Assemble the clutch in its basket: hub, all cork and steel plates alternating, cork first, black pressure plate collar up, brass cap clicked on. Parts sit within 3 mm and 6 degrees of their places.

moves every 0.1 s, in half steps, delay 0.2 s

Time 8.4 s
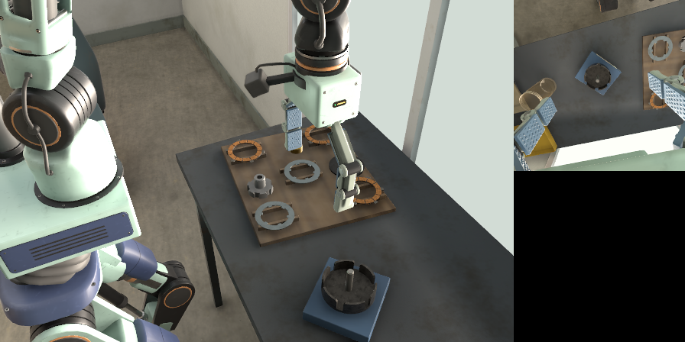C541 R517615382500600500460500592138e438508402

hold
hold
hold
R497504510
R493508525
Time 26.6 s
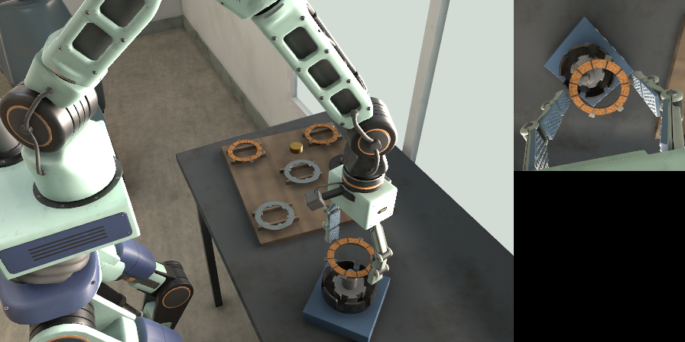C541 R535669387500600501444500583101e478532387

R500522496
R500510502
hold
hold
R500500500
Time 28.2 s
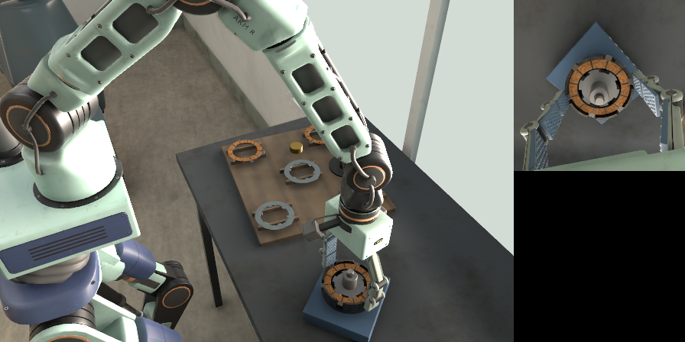C541 R534680383500600500444500583101e483538385

R500512500
R500510500
R500510498
R500510498
hold
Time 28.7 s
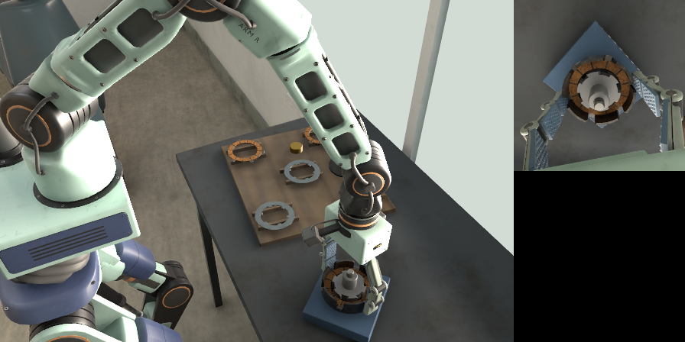C541 R534683383500600500444500583101e485540385

R500500500
hold
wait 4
R500500500500500500511
hold
hold
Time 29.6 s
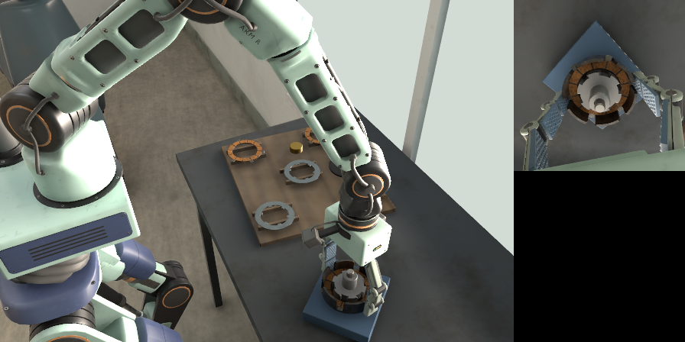C541 R534684383500600500444500583102e485541385

hold
R500498500
R500490500
R500476500
R500456500
R497442504
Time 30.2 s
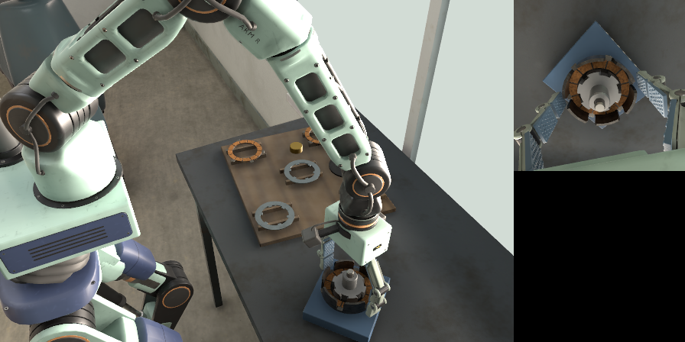C541 R534683383500600500444500583113e485540385

R483444528500502500500
R468454554
R456478572500504500500
R451498580
R448512585500504502500
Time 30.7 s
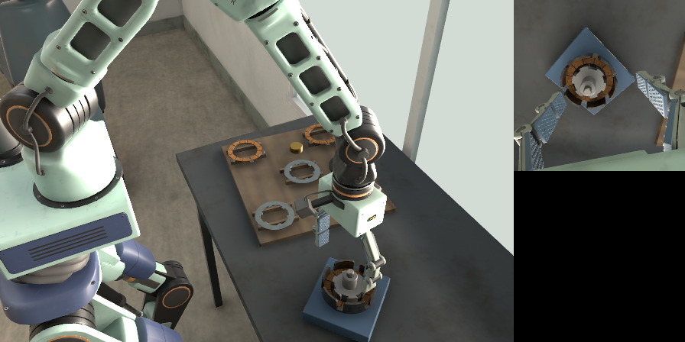C541 R530670389500600500445500583112e477530389

R448516583500506502486
R448516583500506502500
R450516583500504500500
R450518583500504500500
R451520580500504500500
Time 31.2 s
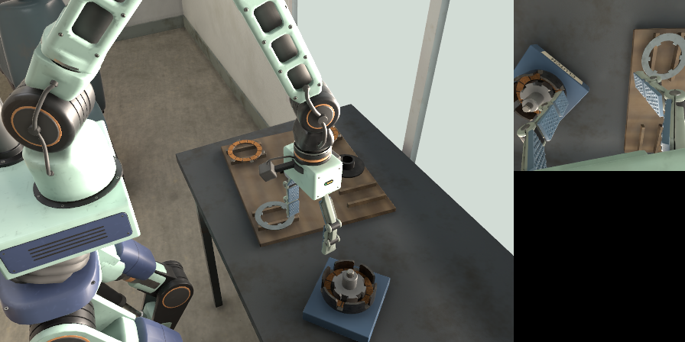C541 R516672411500600500449500586100e474526403

R456524572
R463526559
R469526546
R478526535
R488524520
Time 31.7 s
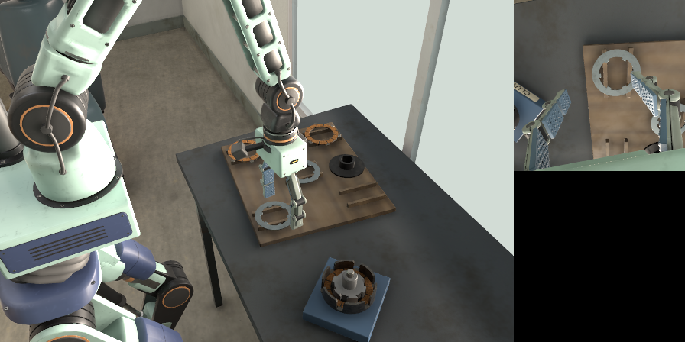C541 R504678432501600499451501587098e473527420

R495518509
R500510502
hold
hold
hold
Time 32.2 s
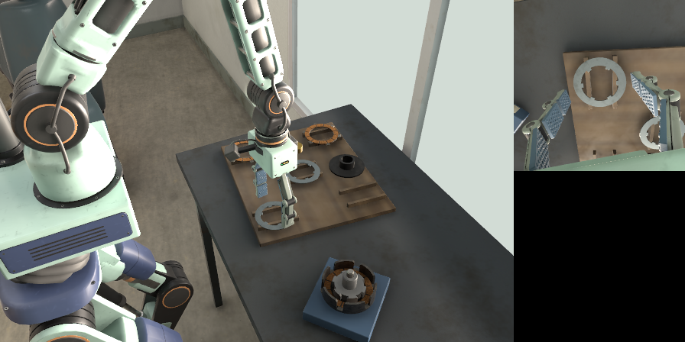C541 R501684437500600499451501587099e476530425

R500510500
R500520500
R500524502
R500518502
R500510500
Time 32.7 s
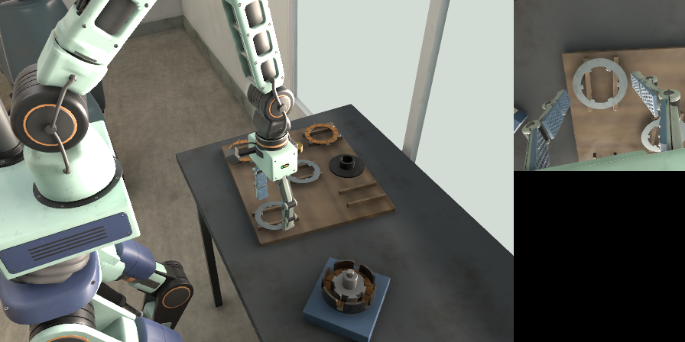C541 R501686437500600500451500587098e477532426

hold
hold
R498500500500500500484
hold
R500500500
hold
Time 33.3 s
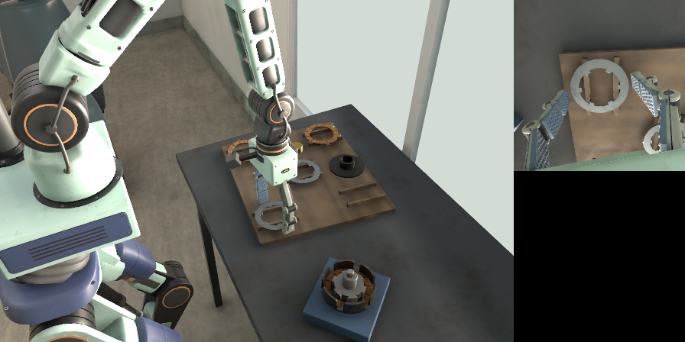C541 R501688437500600500451500587098e479534427

hold
hold
R500500500500500500496
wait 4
R500488500
R502474498
R510456483
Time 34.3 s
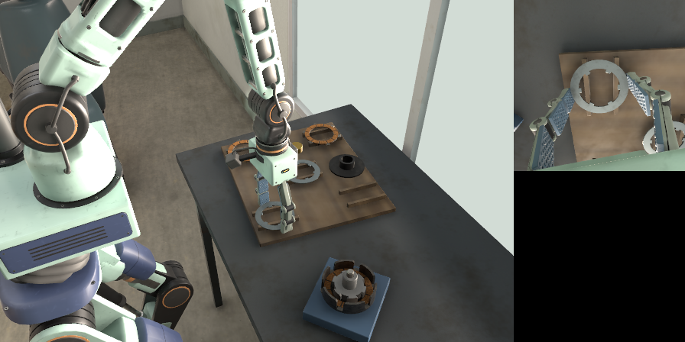C541 R501688437500600500451500587086e479534427

R522448465
R537450441500496502500
R549460422500490502500
R554468413502486500500
R554474411500484500500
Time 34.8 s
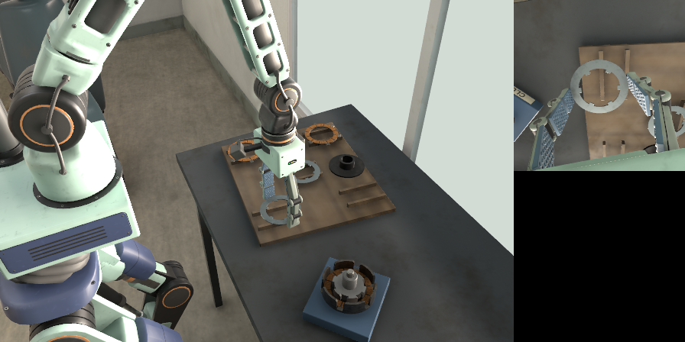C541 R505677430500600500450500586086e474526417

R555476409500482500500
R558480410500482500500
R556482411500484498500
R556484411498484498500
R550492417500488500500
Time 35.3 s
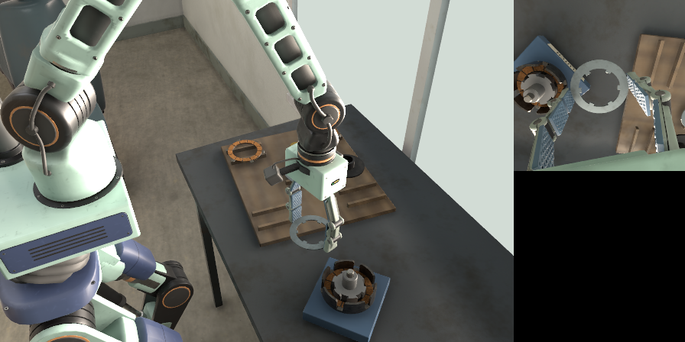C541 R520670405499600501437499578086e474526397

R545504426500494500500
R532524448
R517536472
R507532489
R502522498
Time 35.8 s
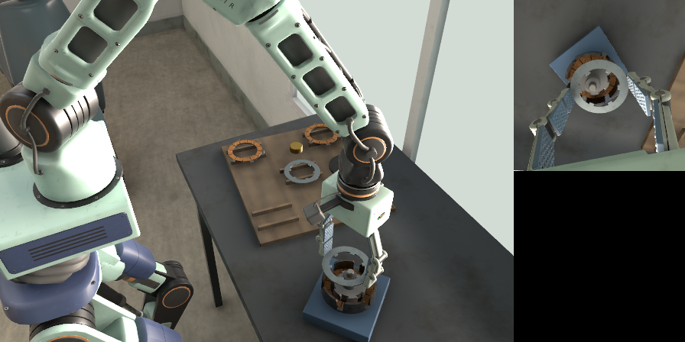C541 R533670384499600501430499572086e477532384

R500512500
hold
hold
hold
R500504502500498500500
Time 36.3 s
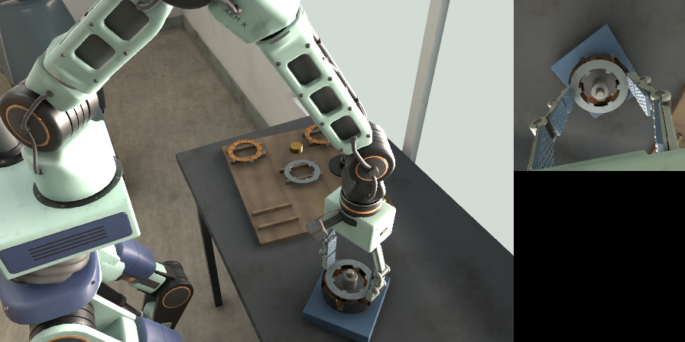C541 R534676383500600500430500572086e481536383

R500506500
R500504500
hold
hold
R500500500500500500510
R500500500500500500509
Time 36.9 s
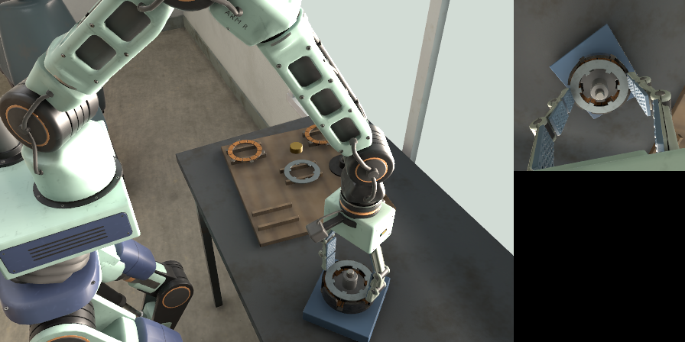C541 R534676383500600500430500571086e481536383

hold
hold
hold
hold
R500498500500502500460
R500496500500504500460
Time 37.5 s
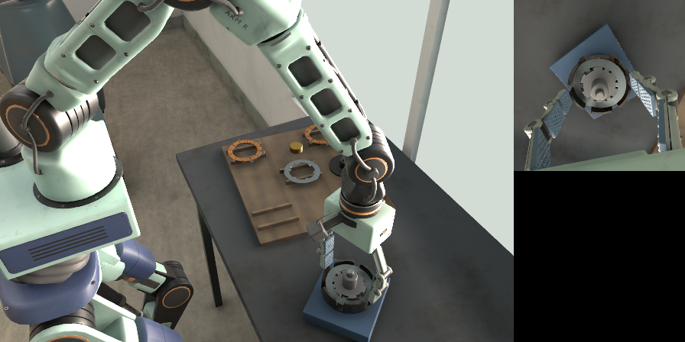C541 R534676383500600500430500571095e481536383

R500494500500506500463
R500492502500506500500
R500492502500506500500
R500494500
hold
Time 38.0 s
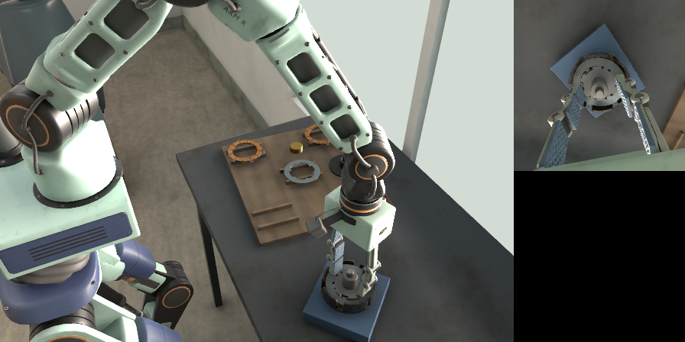C541 R534675383500600500433500574053e480535384

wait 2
R500502500
R500508500
R500512500
R500512500
R500510500
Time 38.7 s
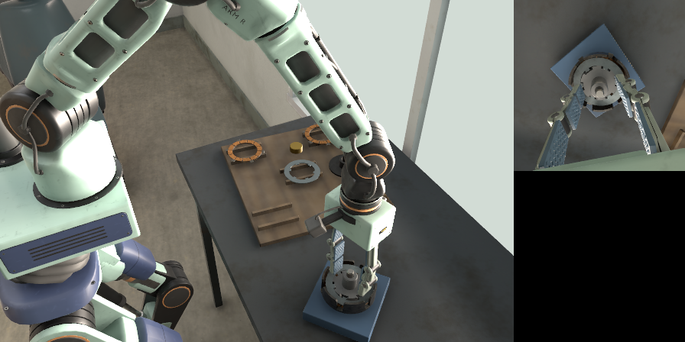C541 R534675383500600500434500575053e480535384

R500512500
R500510500
R500500500
hold
hold
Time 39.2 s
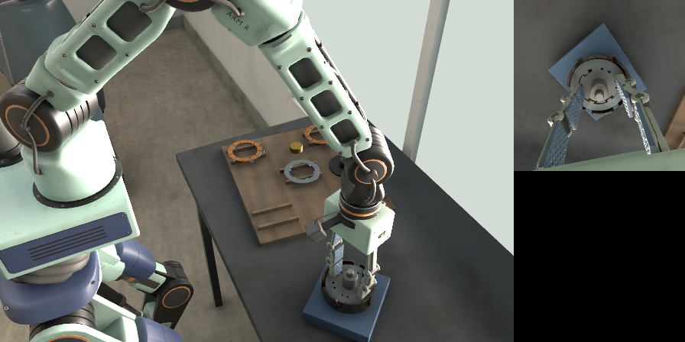C541 R534677383500600500433499575053e482537384

hold
hold
hold
R502502500
hold
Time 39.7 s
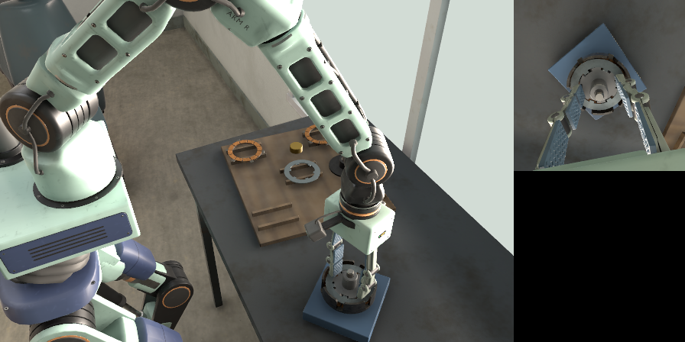C541 R533677383500600500434500575053e481536384

R500502500
R500502502
R498502502
hold
R498494502
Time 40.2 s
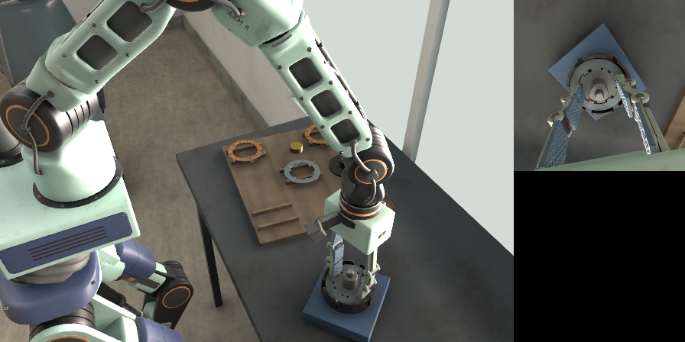C541 R534677383500600500434500575053e482537384

R500484500500500500527
R502478498
R504482498
R502490498
hold
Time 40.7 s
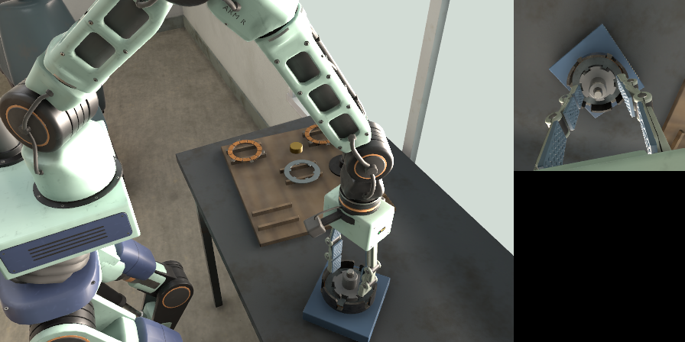C541 R533675383500600500434500575063e480535384

R500500500
hold
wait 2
R500488502
R497476506
R487468526
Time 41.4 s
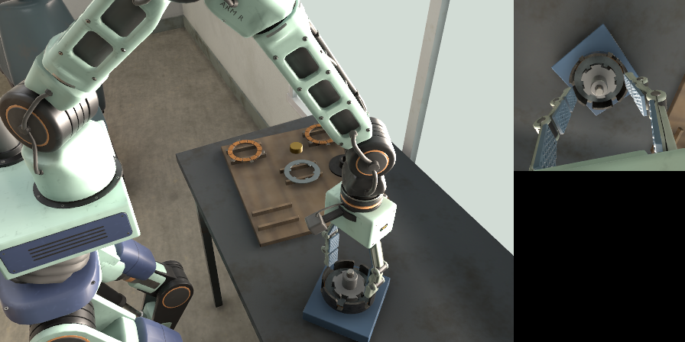C541 R534673383500600500434500575080e480534384

R476470549
R467482575498502500500
R460496587
R457504594500504500500
R457508594500506500533
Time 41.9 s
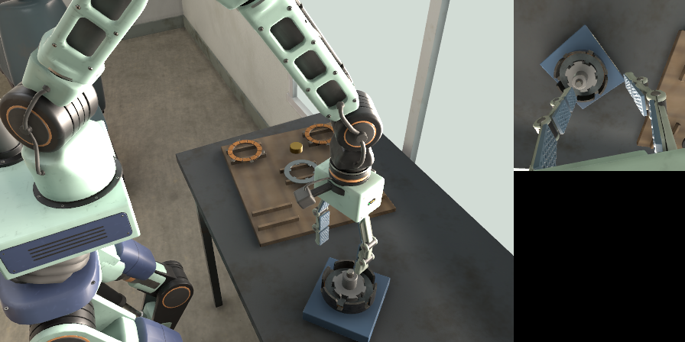C541 R529667393500600500434500575080e475528391

R457512596500510502500
R457512594502510502500
R457512594502510500500
R457512594500512500500
R457512596500514500500
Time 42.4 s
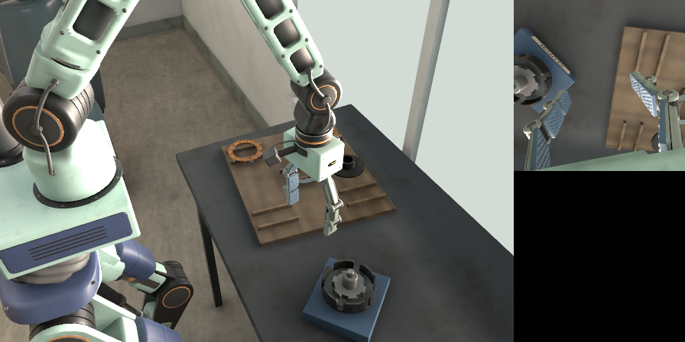C541 R517669419500600500439500579103e473525406

R457512594500512500500
R459510592502512500500
R455512594502512502500
R457512594500512502500
R457512596500512500500
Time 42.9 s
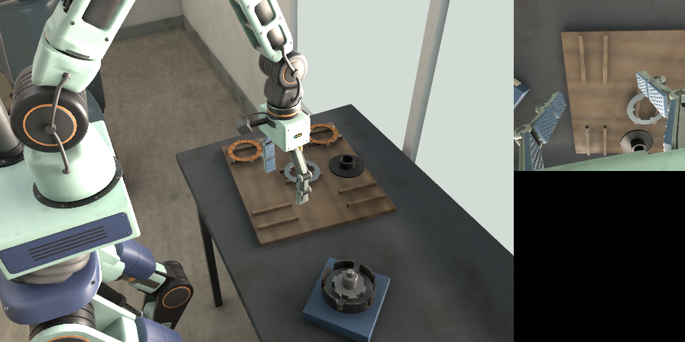C541 R506672445501600500449501586113e469525425

R459512594500510500500
R457512592502508500500
R457512594502508500500
R457514594
R462518585500502500500
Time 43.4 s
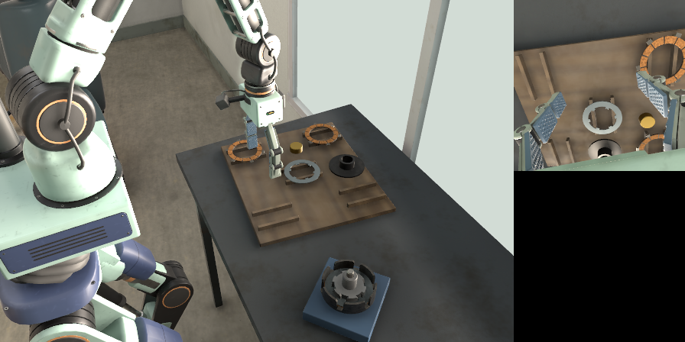C541 R494675471500600500458500591113e464528443

R467520575
R475524557
R481526543
R489524524
R495520511
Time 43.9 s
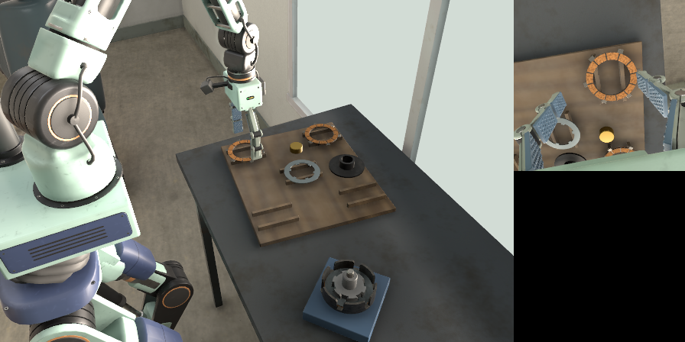C541 R484681493500600499461501592113e458535458

R498512502
hold
hold
hold
R502510502
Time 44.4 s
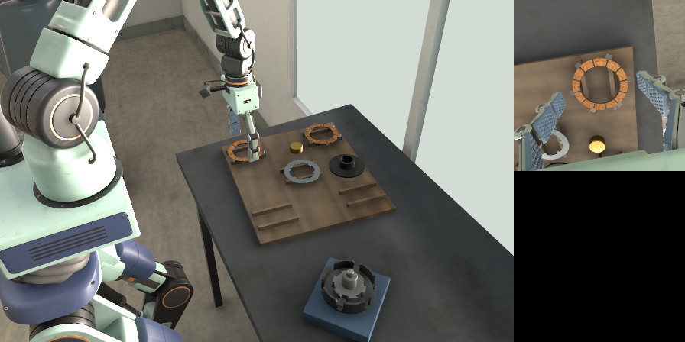C541 R482685496500600500461500592113e458538461

R502518502500502500500
R502522502
R500516502
R500510500
hold
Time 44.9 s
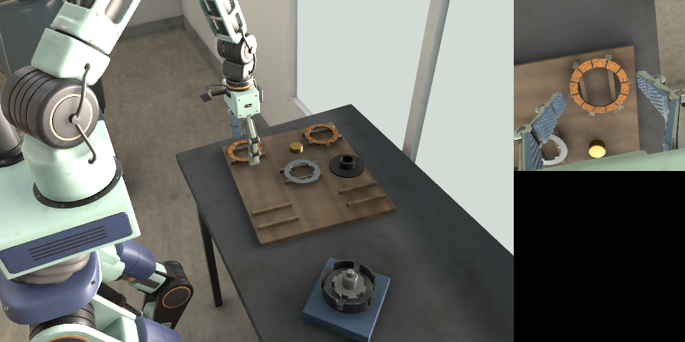C541 R483688496500600500461500592113e459540463

R500500500
R500498500500500500487
hold
hold
hold
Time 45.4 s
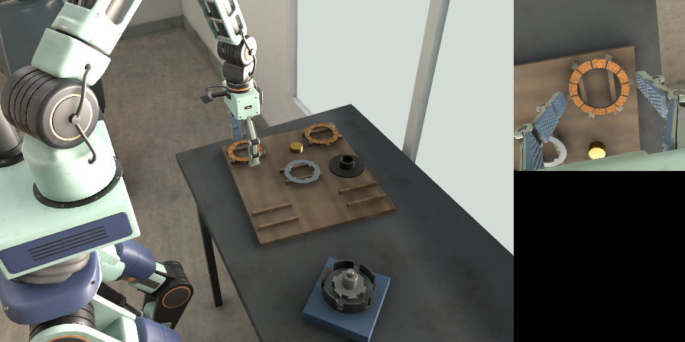C541 R483689496500600500461500592106e460541463

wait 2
R500488500
R502472496
R508458479
R519450459
R532458434
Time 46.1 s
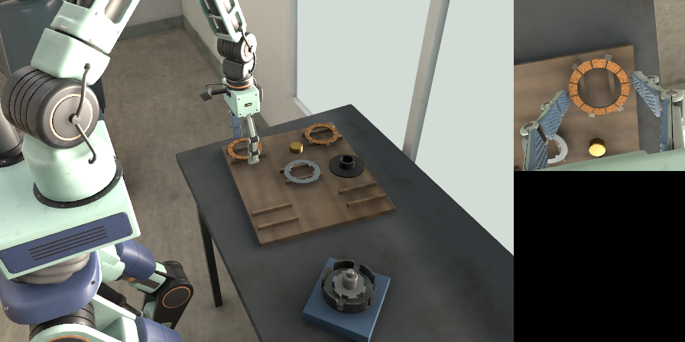C541 R483686496500600500461500592102e459539462

R540468415500498500500
R543480404
R545484402500496500500
R545488402500494502500
R545488402500494500500
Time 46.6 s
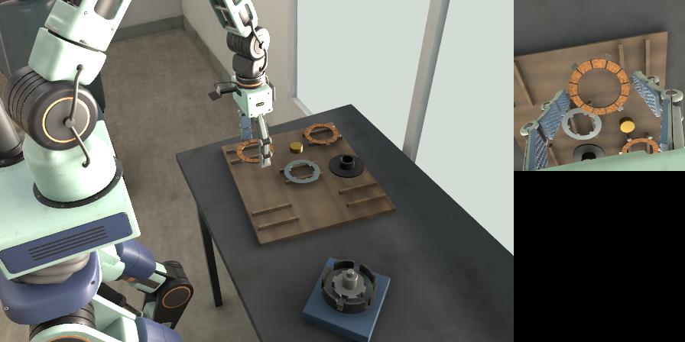C541 R492676477500600500461500592102e462529447

R545488402498494500500
R545488402498492500500
R545490404500492500500
R545488402500494500500
R544488400498494500500
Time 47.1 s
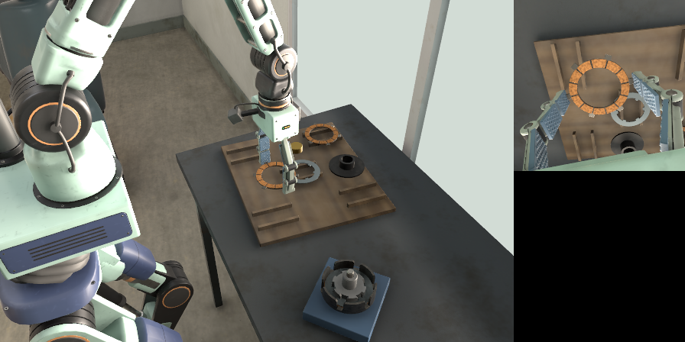C541 R504673450500600500455500589102e469526428

R545488402498492500500
R545488404500492498500
R545490402500494498500
R545490402498494500500
R545490404498494500500
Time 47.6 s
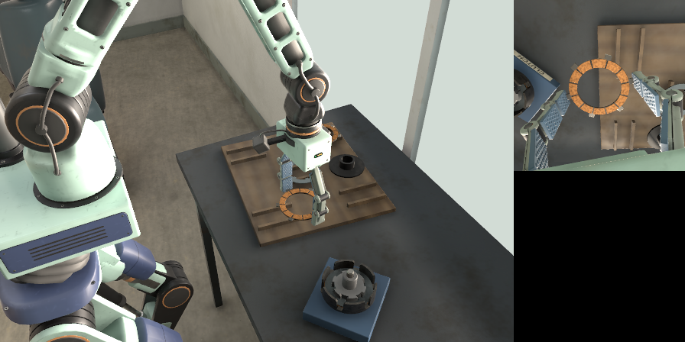C541 R516670423500600501448499586102e472525410

R545490404
R543492404500498500500e509514441
R542502410e513522444
R537514421e517526456
R524528445e523528471
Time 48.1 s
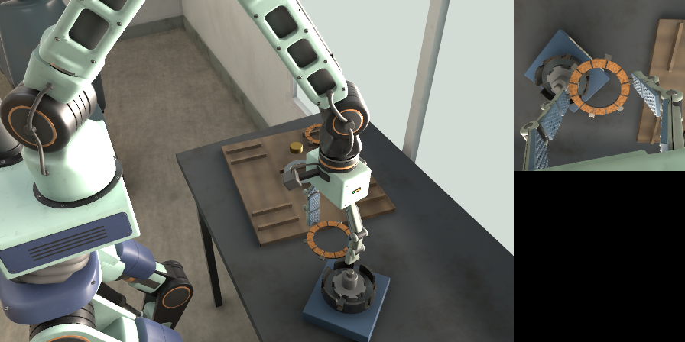C541 R528667396500600501445499583102e475527393

R514538468498500498500e524526483
R507534487
R502524498
R500512502
hold
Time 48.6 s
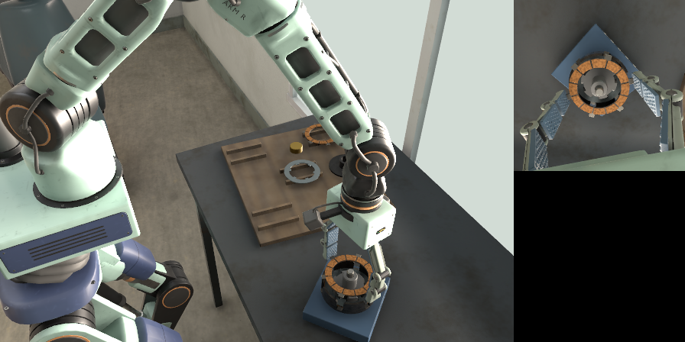C541 R534675383500600500445500583102e481535385

hold
hold
R500502500
R500504500
R500506500
R500510500
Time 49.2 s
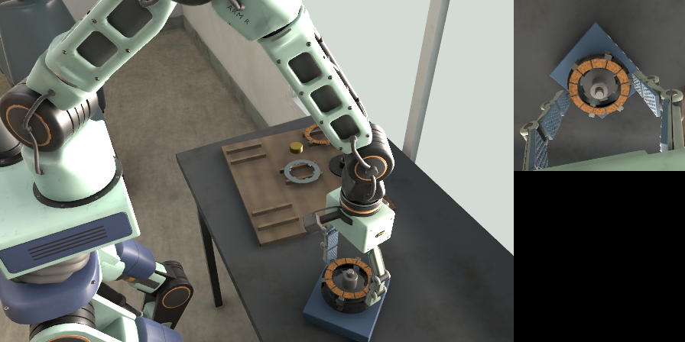C541 R534676383500600500445500583102e482536385

R500512500
R498512500
R500510500
R500510500
R500510500
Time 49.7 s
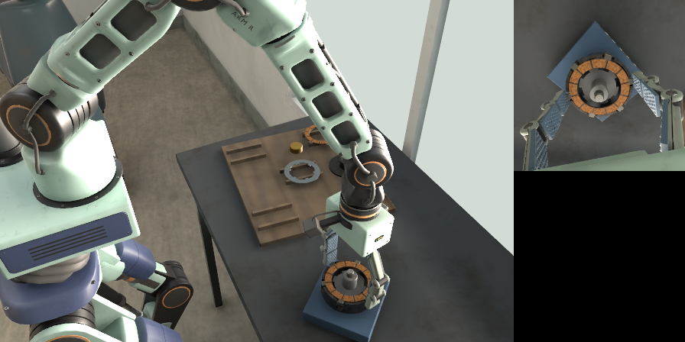C541 R534679383500600500445500583102e483537385

R500512500
R500512500
R500510500
R500508500
R500504500500500500497
